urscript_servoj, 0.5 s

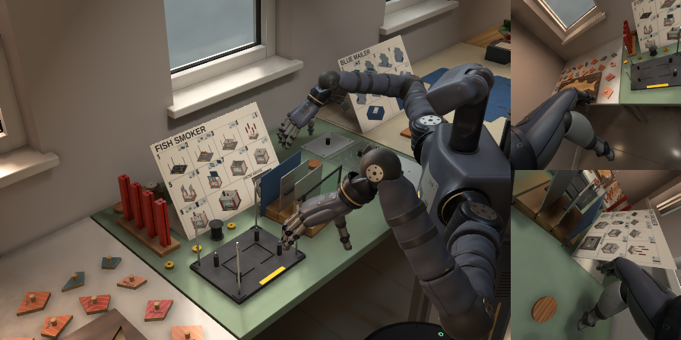R joints 83 94 -70 115 97 -65 -28, 450 -426 126, 15 -23 -96, 73 69 -5, 96, tips 15 -12 123, 21 106 124, 4 106 125, -13 107 122, -28 104 102. L joints 104 72 -52 103 93 -105 22, 438 382 331, 0 0 -100, -99 17 0, 96, tips 15 12 123, 21 -106 124, 4 -106 125, -13 -107 122, -28 -104 102. Torso joints 568. Base. Camera 522 1290 1062, 4 -85 -53, -100 -4 -1
servoj([1.4557, 1.6429, -1.2194, 2.0037, 1.6906, -1.1350, -0.4825]) # right
rq_move(0) # right
set_thumb([0.015, -0.012, 0.123]) # right
set_index([0.021, 0.106, 0.124]) # right
set_middle([0.004, 0.106, 0.125]) # right
set_ring([-0.013, 0.107, 0.122]) # right
set_little([-0.028, 0.104, 0.102]) # right
servoj([1.8201, 1.2634, -0.9013, 1.8000, 1.6162, -1.8349, 0.3798]) # left
rq_move(0) # left
set_thumb([0.015, 0.012, 0.123]) # left
set_index([0.021, -0.106, 0.124]) # left
set_middle([0.004, -0.106, 0.125]) # left
set_ring([-0.013, -0.107, 0.122]) # left
set_little([-0.028, -0.104, 0.102]) # left
set_torso([0.568])
set_base([0.000, 0.000, 0.0000])

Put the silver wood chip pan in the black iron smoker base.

servoj([1.4569, 1.6482, -1.2181, 2.0082, 1.6929, -1.1351, -0.4827]) # right
servoj([1.8228, 1.2653, -0.8993, 1.8019, 1.6186, -1.8379, 0.3805]) # left
set_base([0.134, -0.010, -0.1558])
